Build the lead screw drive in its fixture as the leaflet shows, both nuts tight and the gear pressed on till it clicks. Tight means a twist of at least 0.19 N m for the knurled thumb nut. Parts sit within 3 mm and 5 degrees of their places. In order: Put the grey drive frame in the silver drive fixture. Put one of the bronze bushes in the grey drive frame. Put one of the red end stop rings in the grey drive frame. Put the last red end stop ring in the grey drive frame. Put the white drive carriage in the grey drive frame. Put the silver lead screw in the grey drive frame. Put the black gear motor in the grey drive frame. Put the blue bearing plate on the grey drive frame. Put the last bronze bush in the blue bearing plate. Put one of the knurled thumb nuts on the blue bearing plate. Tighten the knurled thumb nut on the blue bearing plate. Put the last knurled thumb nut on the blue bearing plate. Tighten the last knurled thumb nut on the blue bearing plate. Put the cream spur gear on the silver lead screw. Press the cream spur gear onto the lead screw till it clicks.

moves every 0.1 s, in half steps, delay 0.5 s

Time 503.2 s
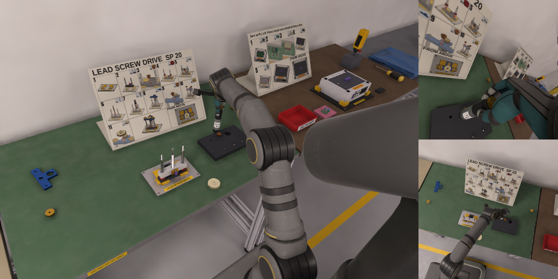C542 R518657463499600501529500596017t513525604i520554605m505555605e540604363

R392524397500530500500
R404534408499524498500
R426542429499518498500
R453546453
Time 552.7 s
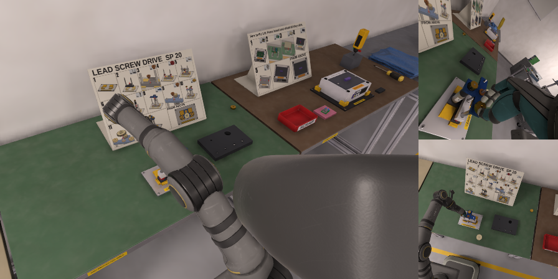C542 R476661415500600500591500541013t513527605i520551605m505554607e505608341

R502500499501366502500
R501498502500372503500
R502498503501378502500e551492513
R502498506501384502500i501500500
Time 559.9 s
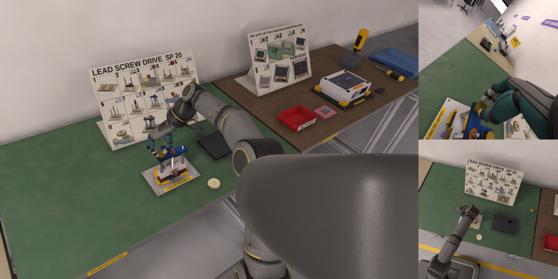C542 R476662415500600501400500491012t511526604i520551605m505550604e535599348

R499514498500618503500e456498461
R497514500500622503500m500504504e444506475
R497514500500628500500t501500501
R497514500500636500500i499500500
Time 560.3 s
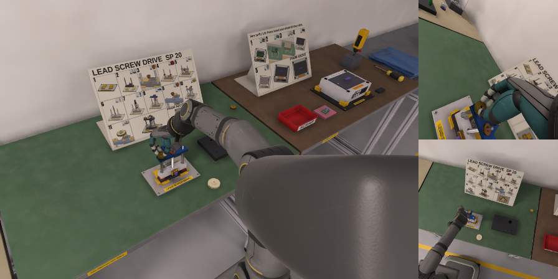C542 R477662415501600500423501564011t512527604i520552605m505551604e533593333

R498514501502644499500m500504504
R498514501502648499500t500499500
R498514501502648499500m500505504
R497514500500648500500t500499500i501500500
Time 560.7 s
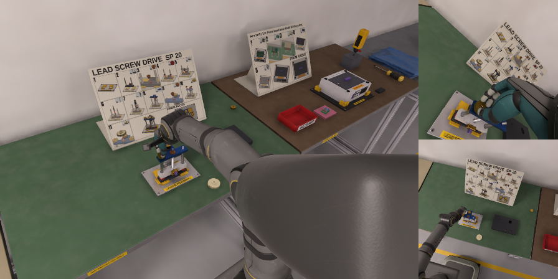C542 R477662415500600499478501597011t514528604i520552605m505551604e526593328

R497514500500636500500
R496514498500598500500t500499500m500507504
Rt499500500
R498516497498522501500m501507503
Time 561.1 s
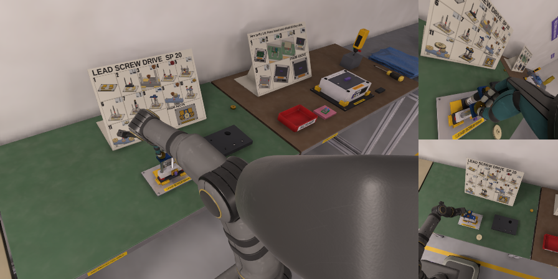C542 R477662415500600500552500585011t514527605i519552605m505550605e510600332

R499516498
hold
hold
R498508501498494501500m500507504
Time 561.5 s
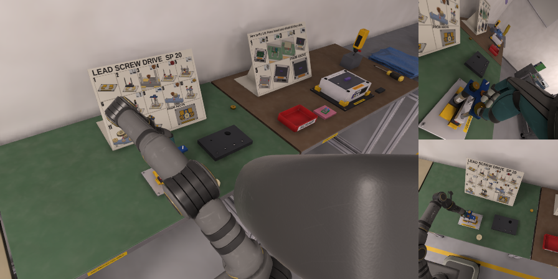C542 R477662415501600501594499534012t513527605i520552605m505551605e499612341

R498498501498480501500
R498494501498448501500t500500499
R501494502498412501500
R501498502500382500500m500506502
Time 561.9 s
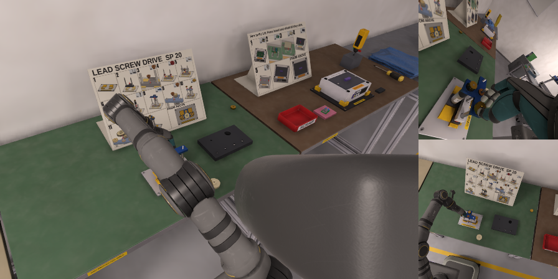C542 R477662415500600501596499529012t513527605i520552605m506551605e499613341

R503498500500366500500m500500499
R500500497501360502500m500495497
R500500497500358503500t500500501m500495497
R499500498500362503500
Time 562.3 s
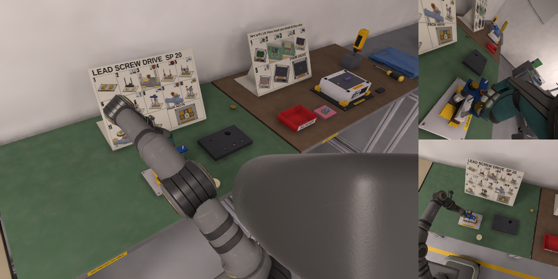C542 R476661415500600500587500550013t513527604i520552605m506555608e502608337

R500498500501368502500
R501498502501374502500m500499500
R504498505501380502500e553494519
R505498506501384502500
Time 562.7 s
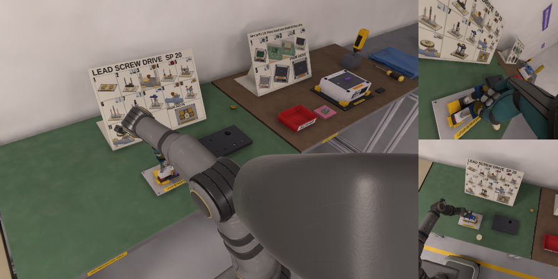C542 R476661414500600499529501596013t513527604i520552605m506553606e518596329

R503496508501380504500e537508553
R499496506499370506500e526518571
R499496506499362506500i499499500m500502501
R498496504499358506500
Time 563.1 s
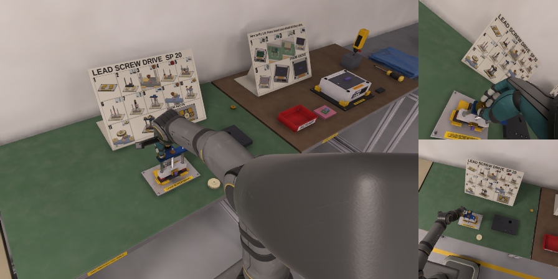C542 R476662414502600499459502591012t513527605i520552605m505551605e529592328

R498496504497356505500
R500496503497356505500
R502498503497356502500
R502500503497362502500m500499500
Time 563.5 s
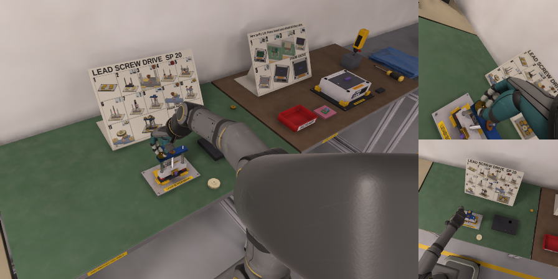C542 R477661414503600500410502544012t513527605i520552605m505551605e534594337

R504506502497400500500
R504514502497452500500
R504516499497522500500
R503516500497580500500m500501500
